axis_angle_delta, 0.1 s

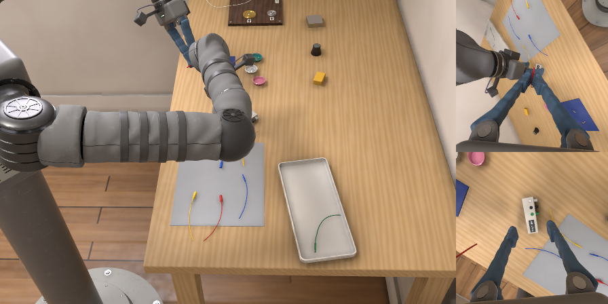R 580 -154 856, 26 0 -97, 0 -100 0, 65. L 538 -53 1005, 0 -61 -79, 0 79 -61, 2. Camera -94 -1005 1872, 41 54 -73, 76 -64 -5

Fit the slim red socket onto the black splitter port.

right position: 0.0 0.0 0.0
left position: 0.0 0.0 0.0; rotation: -0.43 0.39 0.81 0.1; gripper: 0.0
